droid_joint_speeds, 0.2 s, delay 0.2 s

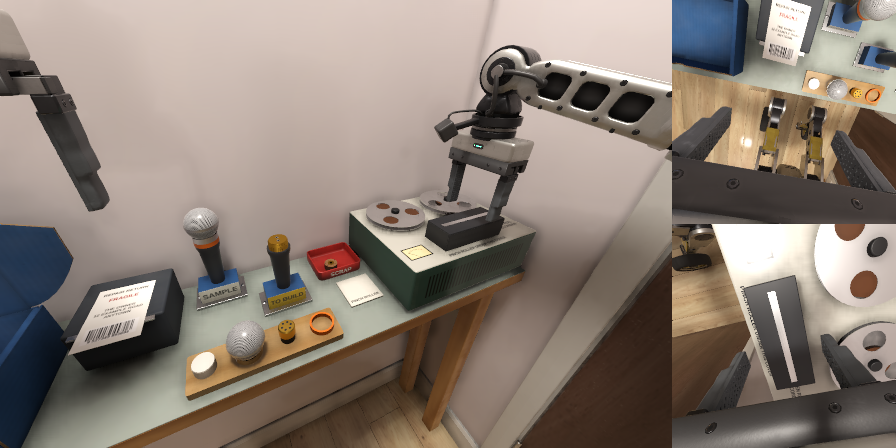R joints 132 69 -116 87 -76 104 105, 420 -431 929, 0 0 -100, 100 3 0, 78. L joints 146 30 -113 92 -43 98 -125, 381 132 1049, 0 0 -100, 0 -100 0, 110. Torso joints 235. Base. Camera 123 -35 1133, 80 -34 -50, -39 -92 0

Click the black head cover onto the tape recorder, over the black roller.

[0.03, -0.06, 0.04, -0.08, 0.02, 0.08, -0.02, 0.29, 0.00, 0.00, 0.00, 0.00, 0.00, 0.00, 0.00, 0.00, 0.000, 0.000, 0.000, 0.00]
